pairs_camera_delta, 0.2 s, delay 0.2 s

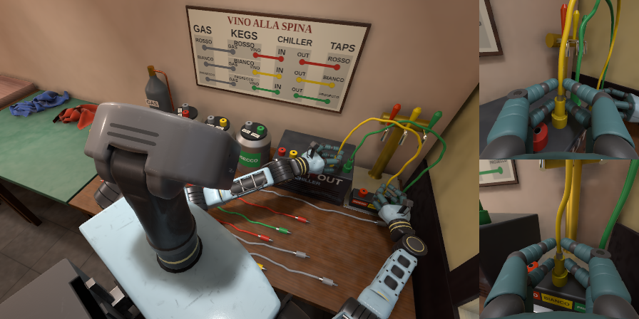R 514 110 863, 12 -68 72, 99 9 -9, 4, tips 18 -11 130, 19 10 130, -19 14 131, -19 -14 131. L 336 -15 846, 92 -25 29, 39 64 -67, 4, tips 19 12 129, 19 -9 129, -19 -12 131, -19 15 131. Base. Camera 806, -1 -71 -70

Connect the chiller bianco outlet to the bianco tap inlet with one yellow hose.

R: position x=-8 y=+19 z=-25 rotation rx=+1.4 ry=+0.5 rz=+0.2 grip=+23 thumb thumb_x=+0 thumb_y=-9 thumb_z=+1 index index_x=+0 index_y=+13 index_z=+1 middle middle_x=+0 middle_y=+7 middle_z=+0 ring ring_x=+0 ring_y=-8 ring_z=+0 | L: position x=-22 y=+8 z=-13 rotation rx=+0.4 ry=+0.1 rz=-0.2 grip=+22 thumb thumb_x=+0 thumb_y=+9 thumb_z=+2 index index_x=+0 index_y=-12 index_z=+2 middle middle_x=+0 middle_y=-8 middle_z=+1 ring ring_x=+0 ring_y=+6 ring_z=+1 | base forward=+0 left=+0 turn_left=+0.0
